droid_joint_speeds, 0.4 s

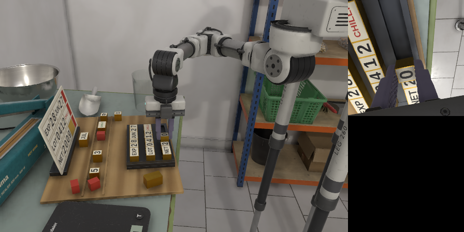R joints 72 86 -89 135 89 -92 -26, 578 -24 61, 0 2 -100, -100 1 0, 24. Torso joints 652. Base. Camera 669 707 521, -14 -87 -47, -99 14 3

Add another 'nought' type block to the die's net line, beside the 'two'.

[-0.01, -0.04, -0.08, -0.01, -0.08, 0.03, 0.01, 0.68, 0.000, 0.000, 0.000, 0.000]
